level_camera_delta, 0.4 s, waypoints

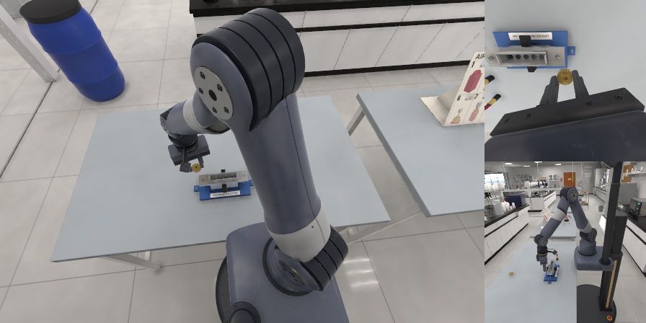R -158 612 359, 0 100 1, -92 0 -39, 29. Base. Head -7 58. Camera 735, 0 85 52, 100 0 0

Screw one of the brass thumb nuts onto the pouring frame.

R519510475500483500472 B500500500 E500500
